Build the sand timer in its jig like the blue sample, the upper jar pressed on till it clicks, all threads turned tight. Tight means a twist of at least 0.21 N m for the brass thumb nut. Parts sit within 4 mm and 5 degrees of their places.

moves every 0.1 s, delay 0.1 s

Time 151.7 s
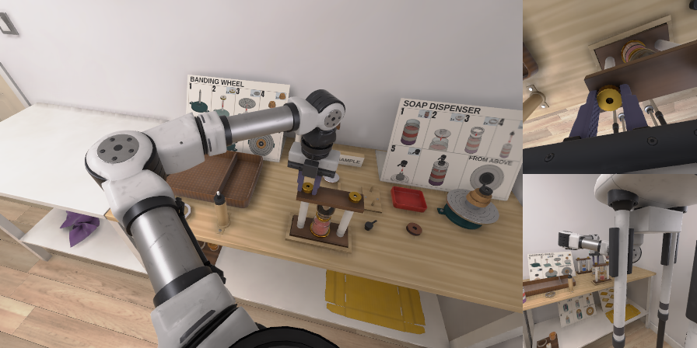C544 R530620361499600500590501456027e450564320 E513544

R502500499499557498500
R502500499499557498500
R502500499499557498500
R502500499499557499500
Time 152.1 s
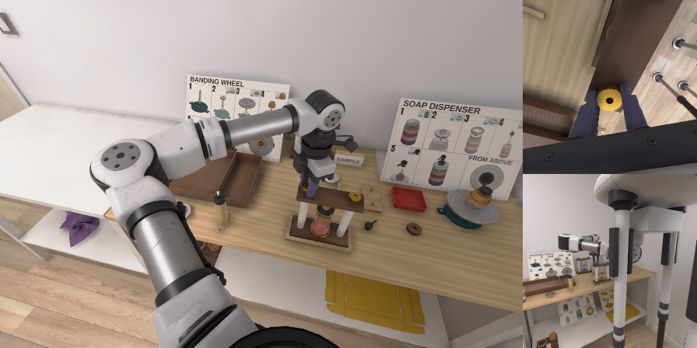C544 R529620361499600500525500403027e449568320 E513544

R502501499499557499500
R502501499499557498500
R502501499499557498500
R502500500499557499500
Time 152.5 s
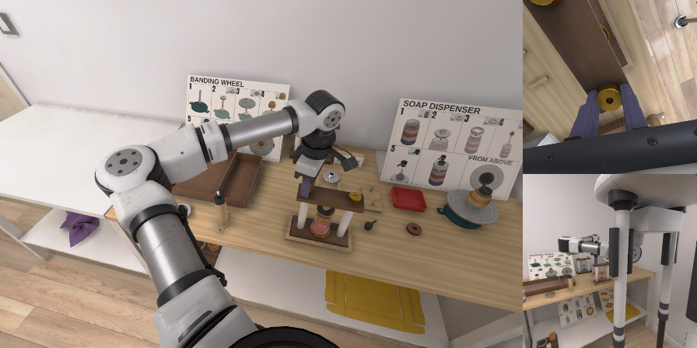C544 R529620361499600500443500418027e449571321 E513544

R502500500500557499500e501511502
R501500500500557499500
R501500499499557499500
R502500499499557499500
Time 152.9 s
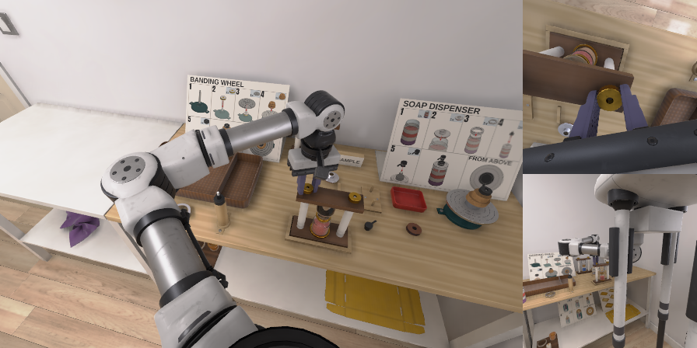C544 R529621361499600500401499490027e449575321 E513544

R502500500499557499500
R501500500499556498500
R501500500500552498500
R501500500500533499500
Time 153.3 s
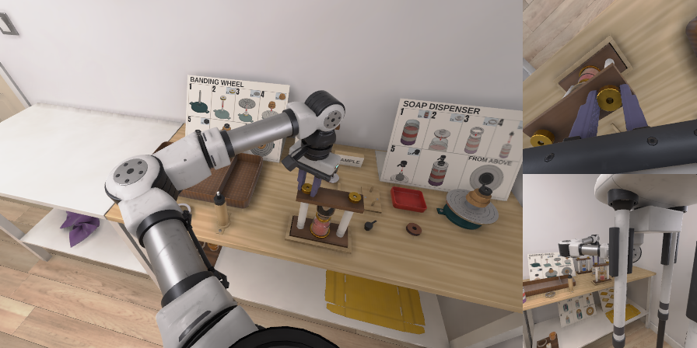C544 R529621361499600500427500568027e450577322 E513544

R501500500500512499500
hold
hold
R501500500499500500510
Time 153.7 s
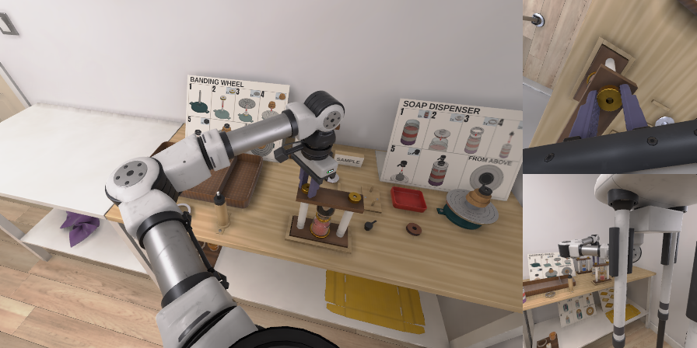C544 R530621361500600500450500587027e450578322 E513544

hold
R501500500500500499500
hold
hold
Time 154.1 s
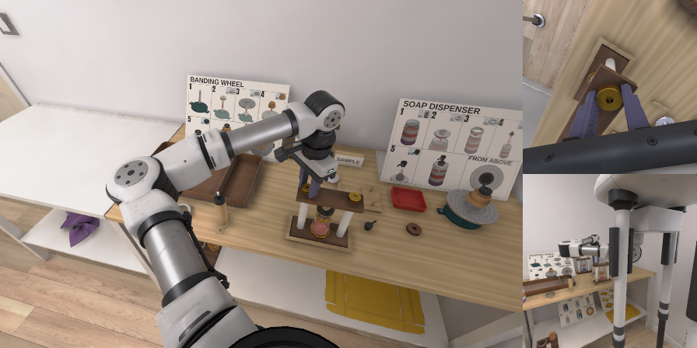C544 R530621361500600500450500587037e450578322 E513544

hold
R500500500500496500500
R500500500500476500500
R500500500500455501500e500499500
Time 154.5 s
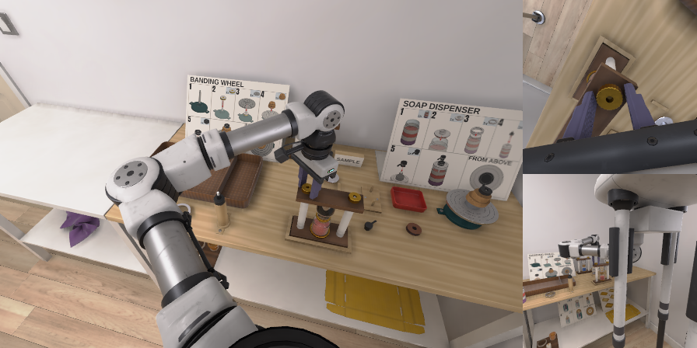C544 R530621361500600500444500583037e450578322 E513544

R500500500499445501500
R500499500499443500500
R500499500500443501500
R500500500500444501500
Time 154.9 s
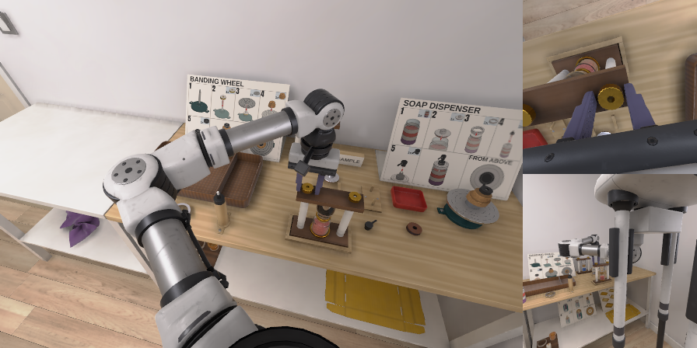C544 R530620361500600499401500516037e450576321 E513544

R501500500500444500500
R500500500500444500500
R500500500500443501500e499496499
R500500501500443501500
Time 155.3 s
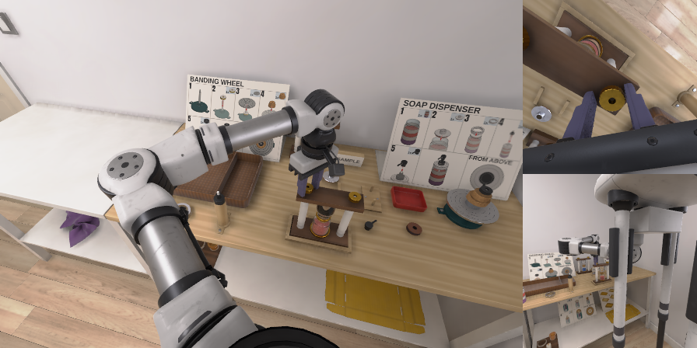C544 R530620361500600500423500436037e449573321 E513544

R500500501500444501500
R500499500499444500500
R500500499499443500500
R500500500500443501500
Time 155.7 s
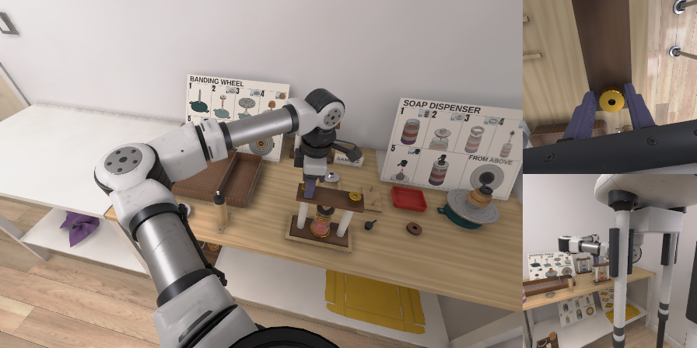C544 R530620361501600499498499400037e449570321 E513544

R500500500500444501500
R500500500500444501500e500493499
R500500500500444501500
R500500500500444501500
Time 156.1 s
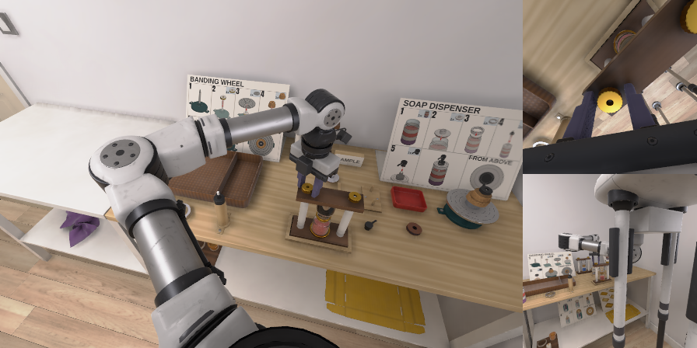C544 R530620361500600500574500433037e450566320 E513544

R500500500500443500500
R500499500500443500500
R500500500500444501500
R500500500500444501500
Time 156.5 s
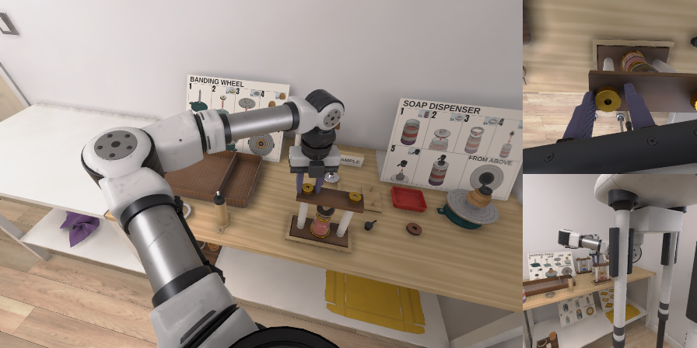C544 R530620361500600500599500513037e450561319 E513544

R500500500500443500500e502490498
R499500500499443501500
R500500500499444501500
R501500500500448501500
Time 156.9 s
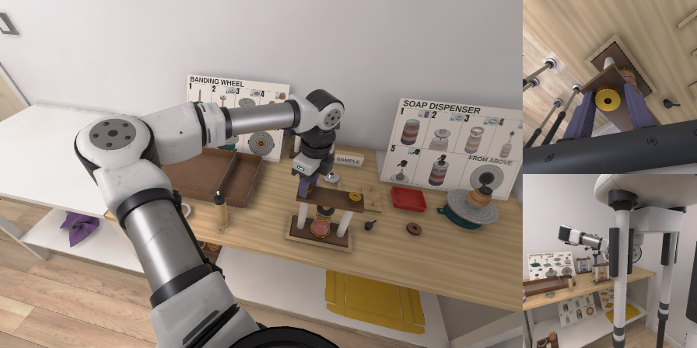C544 R530620361500600499555500583037e451556318 E513544

R500500500500467500500
R500499500500488500500
hold
R500500500
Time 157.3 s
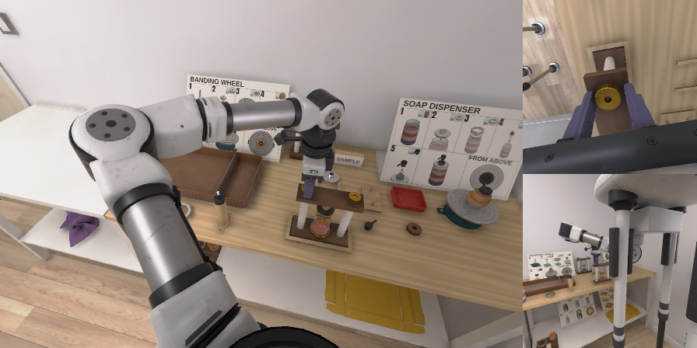C544 R530620361500600500518500598037e452552317 E513544

R500500500500501500496
hold
hold
R500500500500500500496
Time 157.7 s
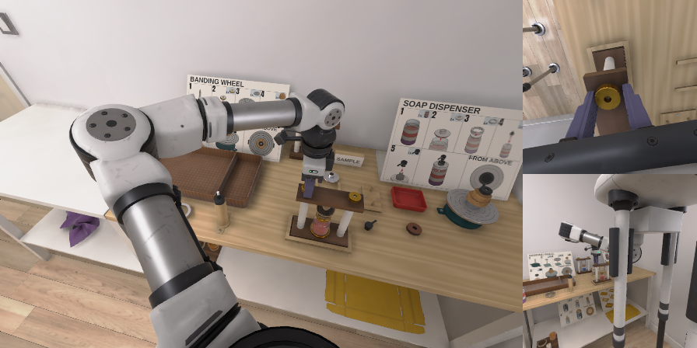C544 R530620361500600500519500598033e452552317 E513544

hold
R500501500500500500496
hold
R500500501500500500496
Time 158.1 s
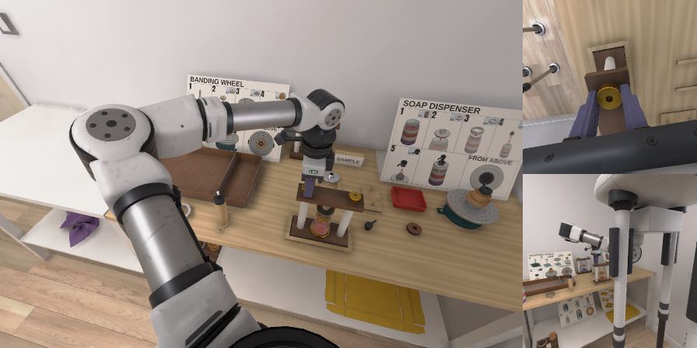C544 R530620361500600500519500598028e452552317 E513544

R500500501500504500500
R500501500500524500500
R500501500500545499500
R501501500500554499506e497517504
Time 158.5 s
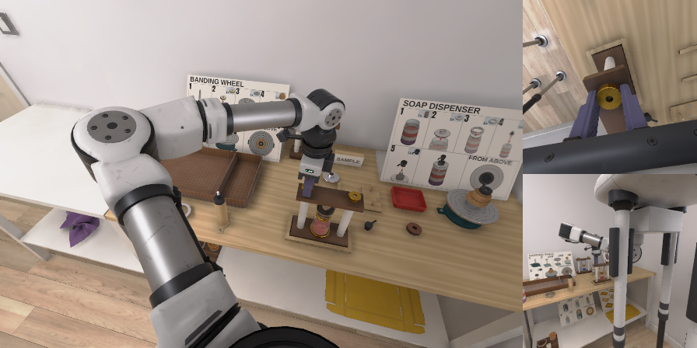C544 R530620361500600500542500591027e451553318 E513544

R501501500501556499500
R501501500501557499500
R502501500500557499500
R502501500500557499500
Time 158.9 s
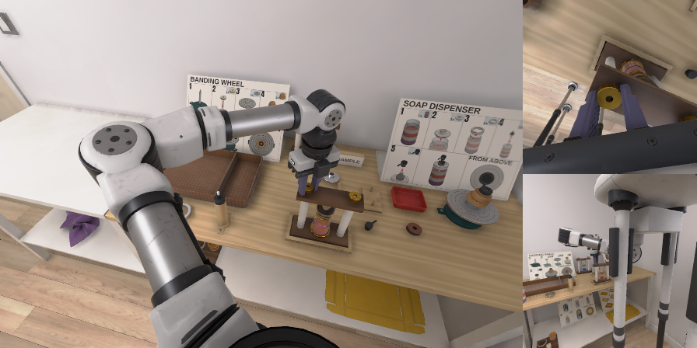C544 R530620361499600500596501528027e450559319 E513544

R502501499500557499500
R503501499500557498500
R503501499500558498500
R503501499500558498500e498516502
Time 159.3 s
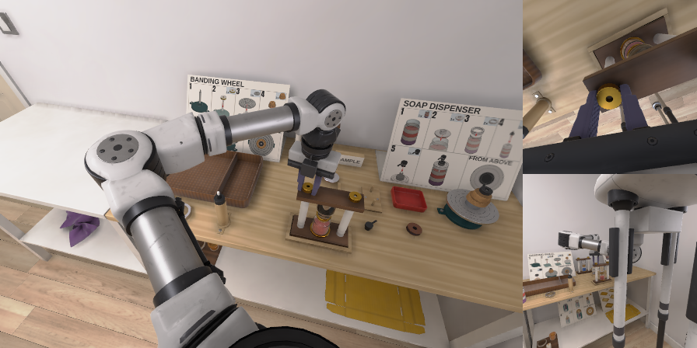C544 R530620361499600500584501446027e450563320 E513544

R503501499499557498500
R503501499499557498500
R503502499499557498500
R503502499499557499500
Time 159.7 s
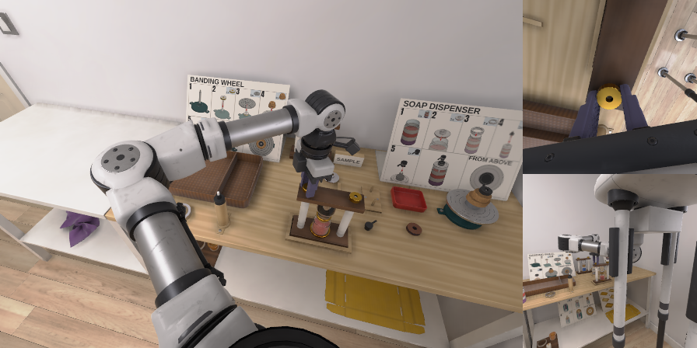C544 R529620361499600501514501401027e449568320 E513544

R503502499499557499500
R502502499499557499500
R502502499499557499500
R502501499499557499500
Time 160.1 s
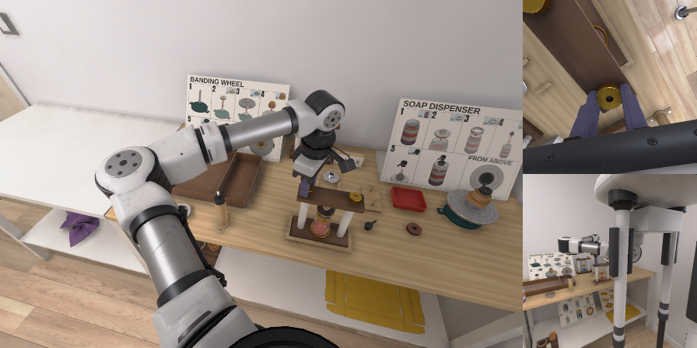C544 R529620361499600501435500424027e449571321 E513544

R502501499499558499500
R502501499499558499500
R502501499499557499500e500511501
R502501499499557499500
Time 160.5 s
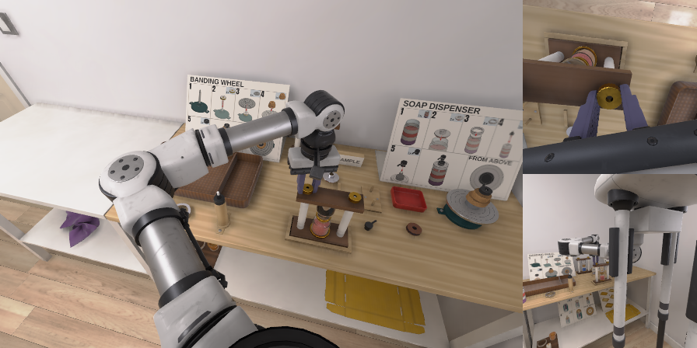C544 R529620361499600501400499500027e449574321 E513544

R502500500499557499500
R502501500499557499500
R501501500500553499500
R501501500500533499500
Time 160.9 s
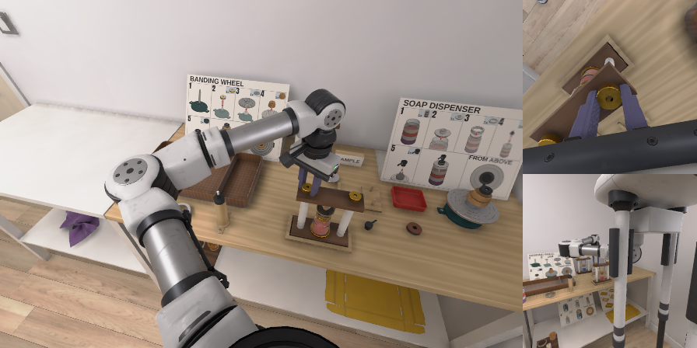C544 R530620361499600500434499576027e450577322 E513544

hold
hold
hold
R500501500500500499510
hold
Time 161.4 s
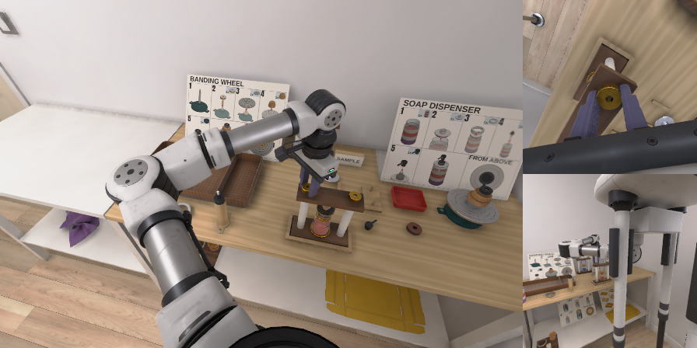C544 R530620361499600500450499587027e450577322 E513544

hold
hold
R500500501
hold
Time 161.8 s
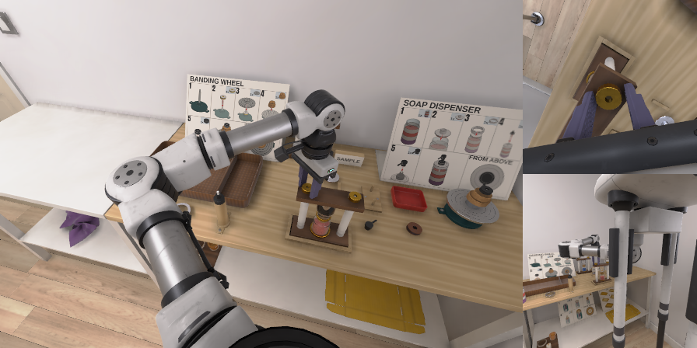C544 R530620361500600500450500587037e450577321 E513544

R500499500499487500500
R500500499499465500500
R500500500500450501500
R500499500500445501500e500497500
